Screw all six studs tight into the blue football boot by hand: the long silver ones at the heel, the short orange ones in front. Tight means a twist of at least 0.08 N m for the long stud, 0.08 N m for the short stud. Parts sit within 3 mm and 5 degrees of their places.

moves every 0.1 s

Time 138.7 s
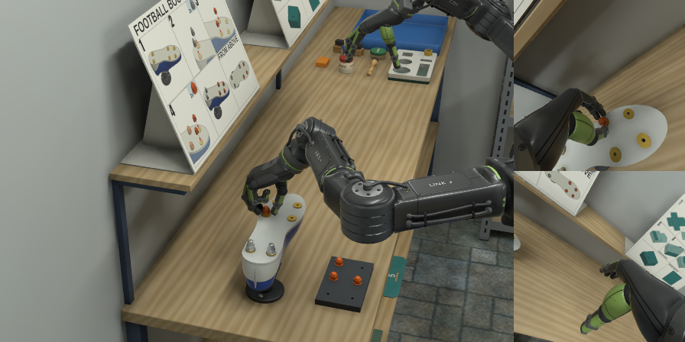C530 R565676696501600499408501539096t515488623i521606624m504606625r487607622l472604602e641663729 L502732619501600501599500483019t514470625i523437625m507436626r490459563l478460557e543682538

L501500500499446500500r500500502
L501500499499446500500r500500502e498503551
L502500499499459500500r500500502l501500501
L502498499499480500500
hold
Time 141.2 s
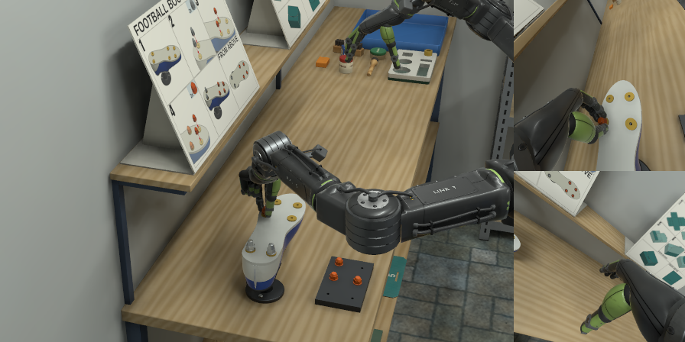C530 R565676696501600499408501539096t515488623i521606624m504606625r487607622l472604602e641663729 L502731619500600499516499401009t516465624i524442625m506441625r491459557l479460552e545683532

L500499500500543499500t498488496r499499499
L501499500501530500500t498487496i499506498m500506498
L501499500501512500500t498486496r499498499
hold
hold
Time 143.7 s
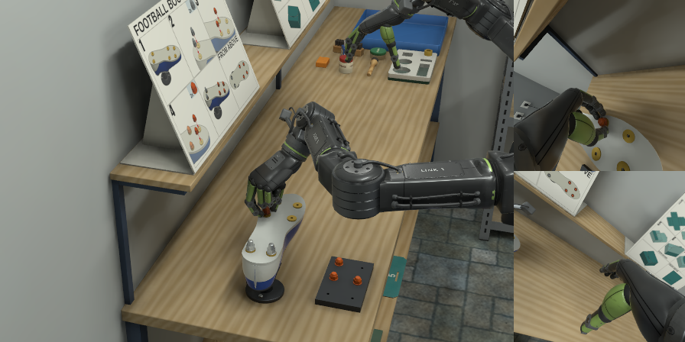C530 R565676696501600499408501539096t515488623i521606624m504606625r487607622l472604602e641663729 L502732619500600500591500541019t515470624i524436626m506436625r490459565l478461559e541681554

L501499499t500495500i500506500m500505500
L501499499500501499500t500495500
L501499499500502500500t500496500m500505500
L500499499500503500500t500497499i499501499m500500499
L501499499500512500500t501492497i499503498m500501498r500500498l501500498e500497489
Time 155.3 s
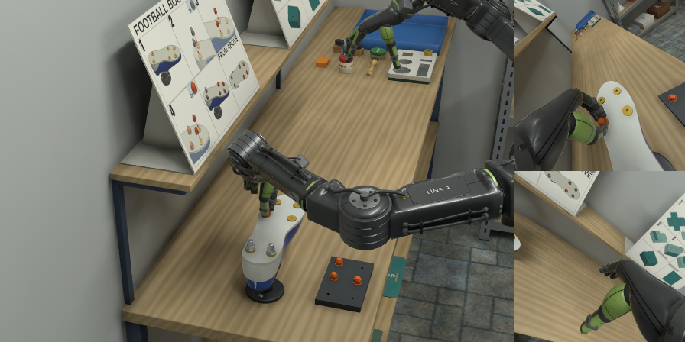C530 R565676696501600499408501539096t515488623i521606624m504606625r487607622l472604602e641663729 L502732619500600500483500401010t515467624i523442625m507441625r490457556l478458551e543687540

L501500500499463500500t500503500i500496500m500497500
L501499499500458500500
L501498499501459501500i500498500
L501498500501460500500
L501499500501460500500r500501502l500501501
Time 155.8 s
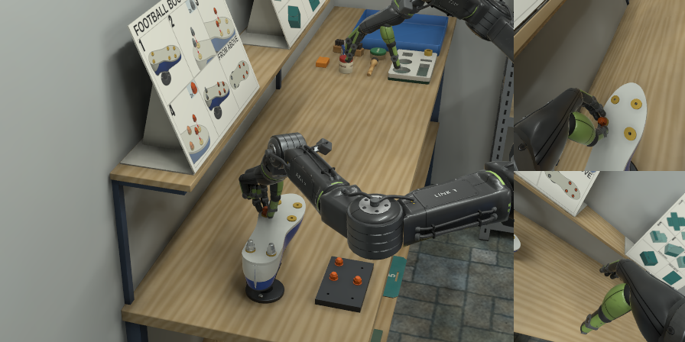C530 R565676696501600499408501539096t515488623i521606624m504606625r487607622l472604602e641663729 L502732619501600500556500417016t515469624i523438625m507438625r490457556l478458551e546684529

L501499500500459500500i500499500m500499500r500503503l501502505
L501498501500456500500t500501500r500502506
L501499500500453500500
L500499500500451501500r500500503
L500499500499451501500r500500502l500500502
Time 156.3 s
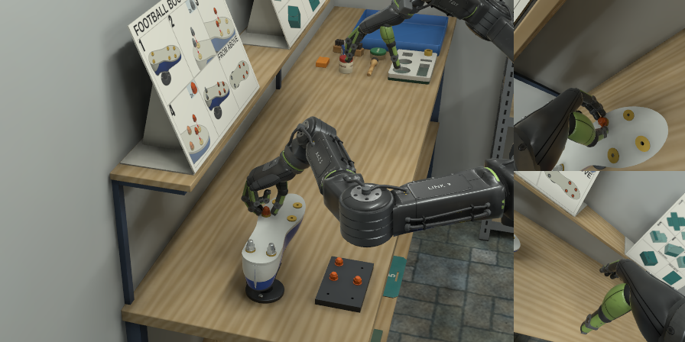C530 R565676696501600499408501539096t515488623i521606624m504606625r487607622l472604602e640663729 L502732619500600501599500488018t514470624i523437625m507437625r490460562l479460556e543684537

L501499500499452500500m500499501r500500502e494499545
L501499500500456500500r500500502
L501499499499474500500r500500502l500500502
L502499499499491499500r500500502
Lr500500502
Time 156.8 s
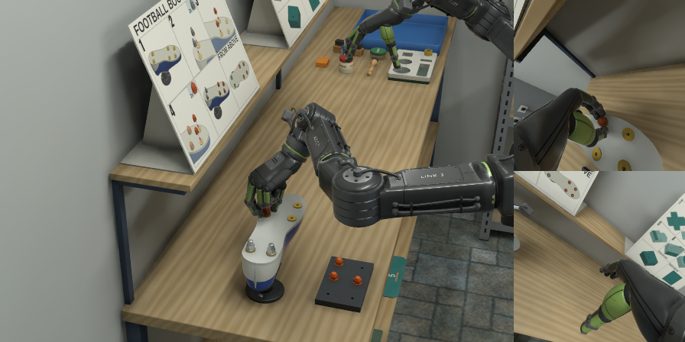C530 R565676696501600499408501539096t515488623i521606624m504606625r487607622l472604602e640663729 L502732619500600500593500538018t514470624i523437625m507436626r490460565l478461559e542684553

L501499498l501500501
hold
Lm500502500
L500499499500501500500t501496501i500503501m500506500
hold
L501499499500502500500t500496500i500504500
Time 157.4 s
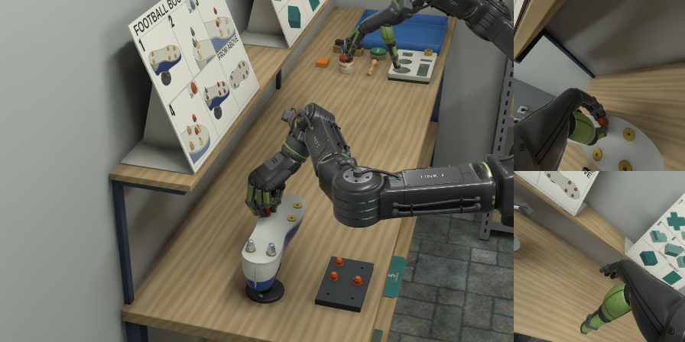C530 R565676696501600499408501539096t515488623i521606624m504606625r487607622l472604602e641663729 L502732619500600500593500537013t515468625i523439626m507440626r490460566l479461559e542684553

L501499499500503500500t500496499i500502499m500502499
L501499499500511500500t501492497i500503498m499505497r500500498l500500498
L501499499500524500500t501487495i499505498m499507496r500500497
L501499499500536500500t500491497i499503499m499505498l501500497
L500499499501545500500m500505498r500500497e505497461
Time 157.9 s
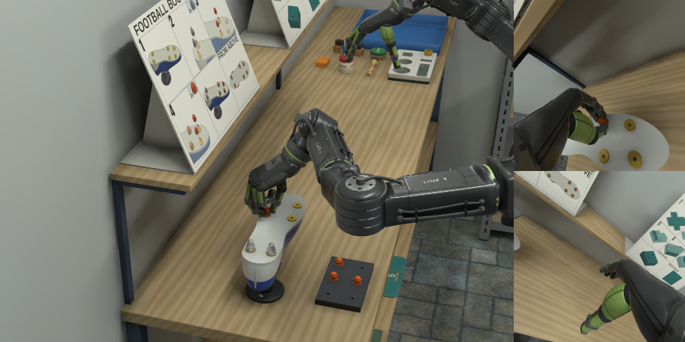C530 R565676696501600499408501539096t515488623i521606624m504606625r487607622l472604602e641663729 L502732619500600499600500503009t516466624i523441625m506441625r490460563l479461557e542684544

L500499499501549500500t499491497r500500497l501500498
L501499499500550499500t499489497i500503499m500505498l500500498
L501499499500548499500t499488496i500504499r500500497l500500498e506495476
L500499499501543500500t499488496m500506498l500500498
L500499499501540500500t499487496i499505499m500507498r500499497l500499498
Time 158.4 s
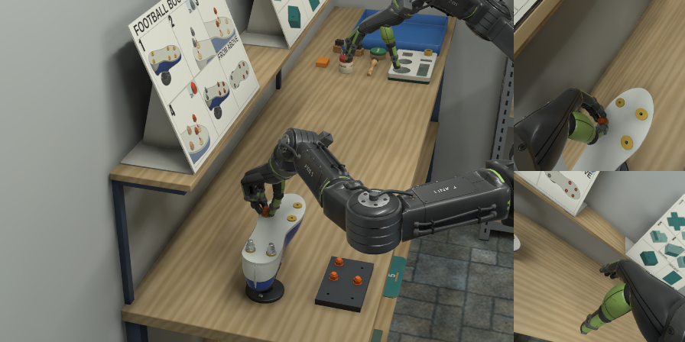C530 R565676696501600499408501539096t515488623i521606624m504606625r487607622l472604602e641663729 L502732619500600499565499424009t516465624i524442625m506442625r490460560l479461554e545682529

L500499499501539499500l500499498
L500499499501539499500
L500499499500541499500r500499498l500499498
L501500500500544500500
L501499500501540499500t497488496i499504498m500506497
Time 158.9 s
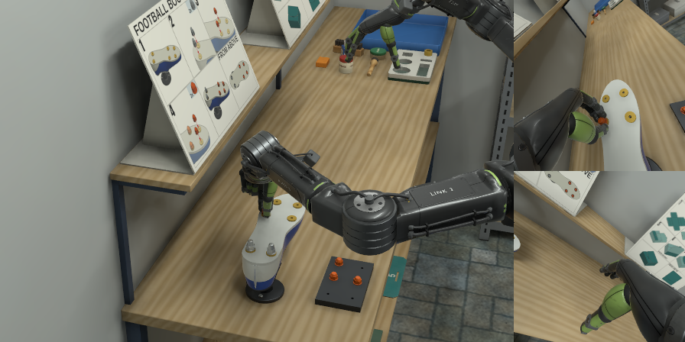C530 R565676696501600499408501539096t515488623i521606624m504606625r487607622l472604602e641663729 L502732619500600500494500400009t516466624i523442625m506442625r490459557l478459551e544686536

L501499500500523499500r499499499
hold
L502499499500501500500
hold
L501499500t497490496i500503499m500505498r500499500
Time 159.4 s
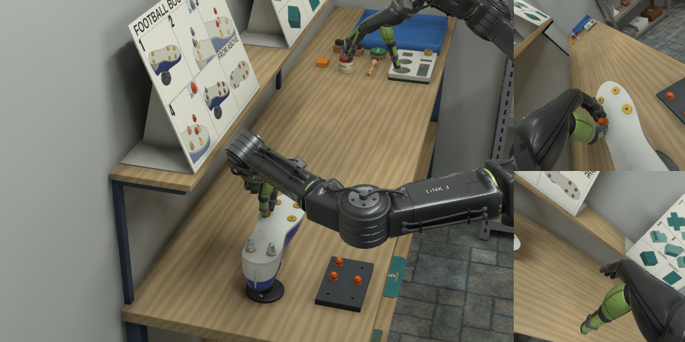C530 R565676696501600499408501539096t515488623i521606624m504606625r487607622l472604602e641663729 L502732619500600501474501404009t515465624i523442624m506442625r490458556l478459551e543687541

L501499500t497492497i500502499m500504498
Lt498494498i500501500m500503499
L501499500499497500500t500498500i499500500m500501500r500501500
L501499500499490500500t500501500i500498500m500498500r500501500e501497493
L501499499500474500500t500503500i500496500m500496500
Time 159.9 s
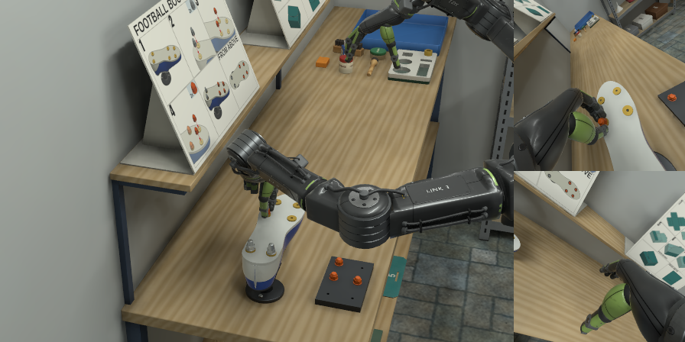C530 R565676696501600499408501539096t515488623i521606624m504606625r487607622l472604602e641663729 L502732619500600500480500402011t515467625i523441625m506441625r490458556l478459551e543687540

L501500499500461500500
L501499499500459500500e506489474
L501498499501460501500m500499500
L502498500501461501500m500499500r500502503l501502502
L502499501500460500500r500501506l500502505e500499500
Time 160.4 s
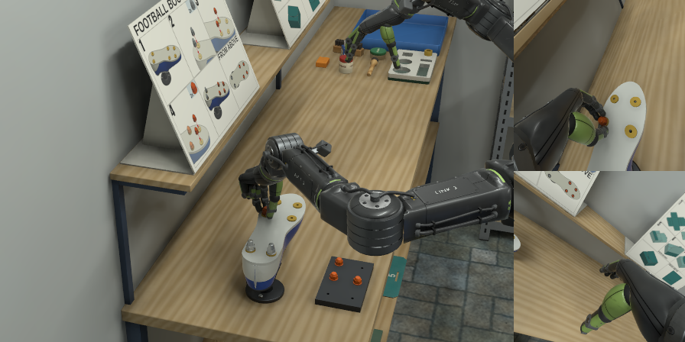C530 R565676696501600499408501539096t515488623i521606624m504606625r487607622l472604602e641663729 L502732619500600500551500414017t515469624i523438625m506437625r490459557l478459551e546682528

L501499501500458500500r500501505l500501504
L501499500500455500500i500499500r500500503l500501503
L500498500500453500500i500499501r500500502l501500504
L500499500500451500500r500500502e492497534
L501499500500451500500r500500502
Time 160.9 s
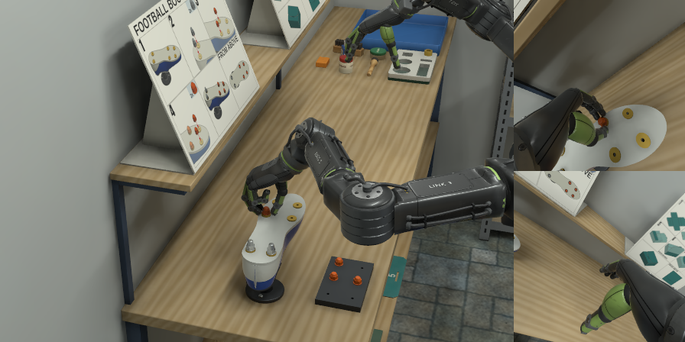C530 R565676696501600499408501539096t515488623i521606624m504606625r487607622l472604602e640663729 L502732619501600501598499482018t515470624i523437625m506437625r490460563l479461558e543682538

L501498500499451500500r500500502l500500502
L501499499499457500500r500500502
L501500499499475500500r500500502
hold
hold
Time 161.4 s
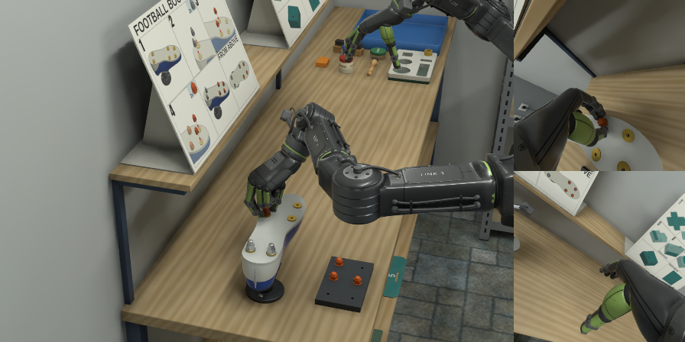C530 R565676696501600499408501539096t515488623i521606624m504606625r487607622l472604602e640663729 L501732619500600500592500539018t515470624i523437626m506437625r490460566l479461560e541683553

hold
hold
L501499499500501500500t500495500i500506500m500504500
L501499499500502500500
L501499499500502500500m500504500
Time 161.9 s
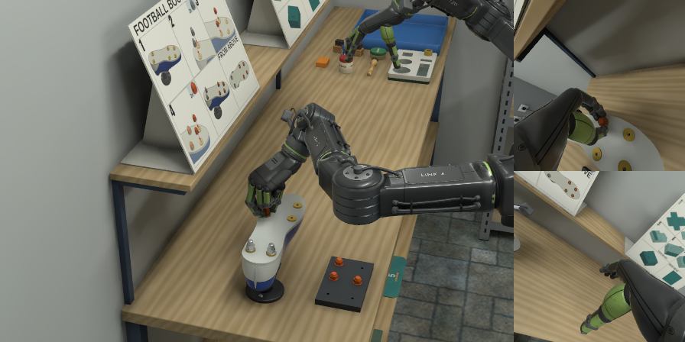C530 R565676696501600499408501539096t515488623i521606624m504606625r487607622l472604602e640663729 L502732619500600500593500538012t515467624i523440626m506440625r490460566l479461560e541683553

L501499499500505500500i500501499m500500499
L501499499500516500500t501493497i499503498m500502498r500500498l500500498
L501499499500528500500t501489496i499505498m500504498r500500497l501500497e501495475
L500499498500540500500t501488496i499505498m500505498
L500499498500548500500i499505498r500500497l501499497
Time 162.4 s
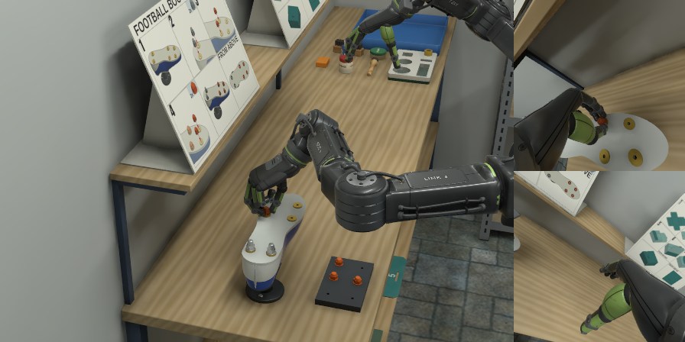C530 R565676696500600499408501539096t515488623i521606624m504606625r487607622l472604602e640663729 L502732619500600499600500498009t516465624i523442625m506441624r490460563l479461557e542682543

L500499498501550500500t500488496i499506498m500505498r500500497
L500499498501549499500l500500498e507497470
L500499499500546499500r500500497l500500498
L500499499501542500500l500500498e503496489
L500499499501539500500
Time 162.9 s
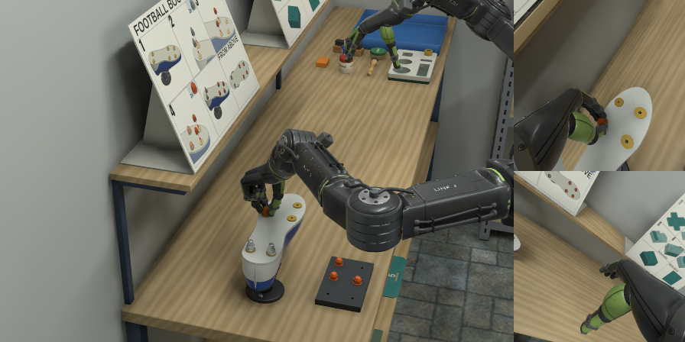C530 R565676696501600499408501539096t515488623i521606624m504606625r487607622l472604602e641663729 L502732619501600499562499421008t516465624i523443625m507441624r490460559l479460554e545680529

L500499499501538500500i499505499r500499498l500499498
L500499499501538500500
L500499499500540500500
L500499499500543499500t499488496r499499499l500499499
L500499500500538499500
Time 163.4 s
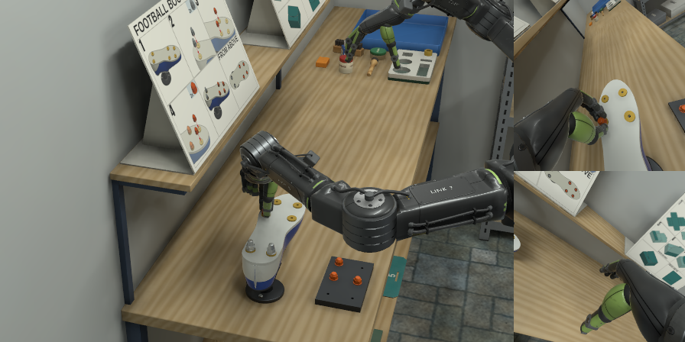C530 R565676696501600499408501539096t515488623i521606624m504606625r487607622l472604602e641663729 L502732619500600500492500400009t516465624i523442625m507441624r490459557l478459552e544685537

L501499500501521499500
Lr500499499
hold
hold
L501499500499498500500t499493498i500503499m500503499
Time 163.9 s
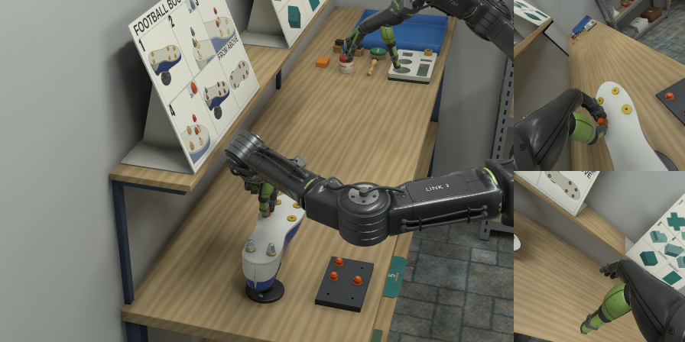C530 R565676696501600499408501539096t515488623i521606624m504606625r487607622l472604602e641663729 L502732619501600501474501404008t516465624i523443625m507441624r490458556l478458551e543686541

L500499500499493501500t500499500i500501500m500501500
L500499500500478501500t500502500i500498500m500498500
L501499499500463500500t500503500i500496500m500497500
L501499499500458500500
L501499499500460501500
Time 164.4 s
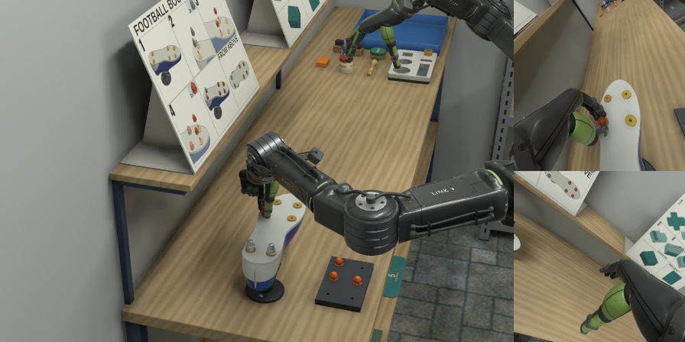C530 R565676696501600499408501539096t515488623i521606624m504606625r487607622l472604602e641663729 L502732619500600499521499402015t515468624i524439625m507438624r490458556l478458551e545684532

L501499500501461500500
L501499500501460500500i499500500m500501500
L502499500500459500500i500498500m499500500r500501502l500501501
L501498500500456500500i500498500m500499500l500500502
L500499500500453500500m500499500
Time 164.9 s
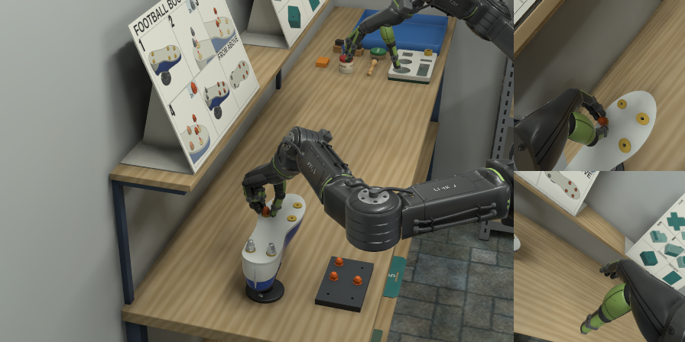C530 R565676696501600499408501539096t515488623i521606624m504606625r487607622l472604602e641663729 L502732619501600500583499444016t515469624i523437625m506438624r490459558l478459552e545681531

L500499500500452501500t500501500m500499501r500500502l500500503
L501499500500452501500r500501506l500500503
L501499500499452500500l501503504
L501500500499455499500r500500504l501502503
L501500500499471500500r500500502l501501503
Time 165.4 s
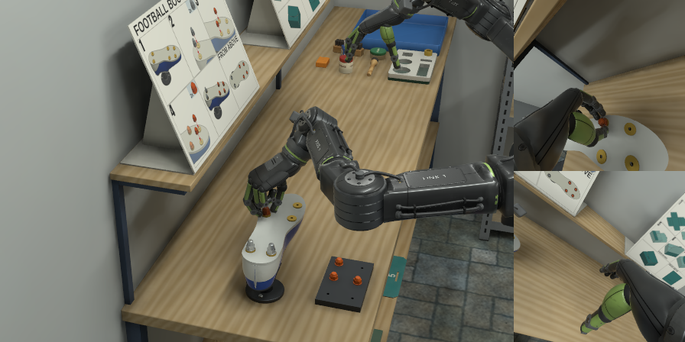C530 R565676696501600499408501539096t515488623i521606624m504606625r487607622l472604602e640663729 L501732619500600501596500528018t515470624i523437625m506437625r490460564l478461557e542683550

L502499499r500500502
hold
L501499498l500500501
Lr500500501
hold
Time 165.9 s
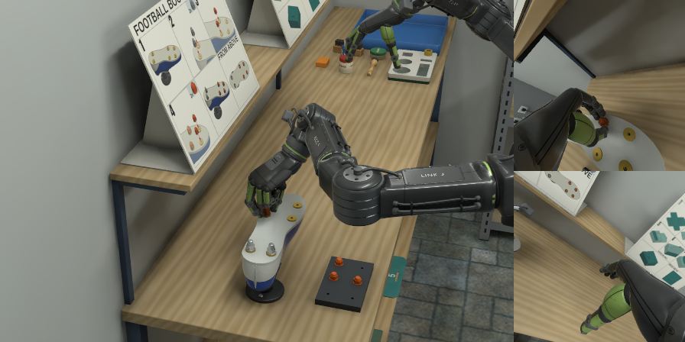C530 R565676696500600499408501539096t515488623i521606624m504606625r487607622l472604602e641663729 L502732619500600500593500537018t515470624i523437625m506437625r490460566l478461559e541683553

Lt500496500i500505500m500505500
hold
L501499499501502500500i500505500
L501499499501503500500t499500500i500501500m500501500
L501499499500510500500t500495498i500502499m500503498r500500499l501500499e500496491
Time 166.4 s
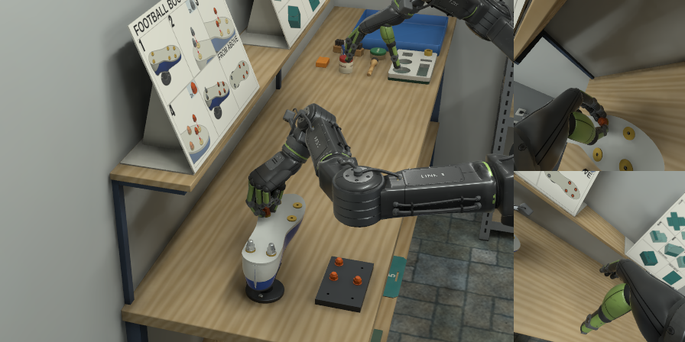C530 R565676696501600499408501539096t515488623i521606624m504606625r487607622l472604602e641663729 L502732619500600500594500533012t515467624i524441626m506440626r490460566l478461559e542683552

L501499499500522500500t501490497i499505498m500506497r500500497l501500497
L501499499500535500500t501487496i499506498m500507497
L501500499500544499500r500500497
L501499499500548499500r500500497l500500498e506497464
L501500499501549500500t499488496i499506498l500500498
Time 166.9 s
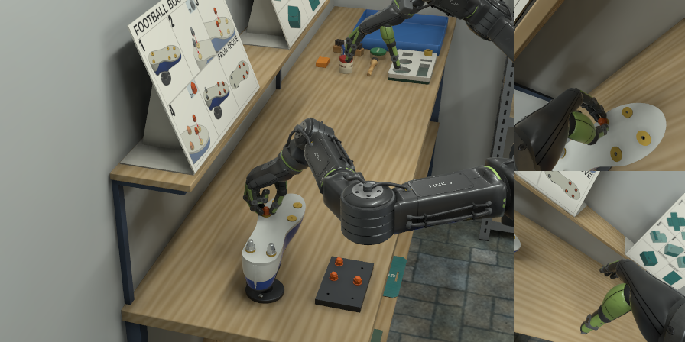C530 R565676696501600499408501539096t515488623i521606624m504606625r487607622l472604602e641663729 L502732619501600499592499460009t517466624i524442625m506442625r490460562l479460556e543682536

L501500499501547500500r500500497l500499498e506497476
L501499499500543500500r500500497l501499498
L501500499500540499500
L500500499501539499500r500499497l500499498
L501500499501540500500
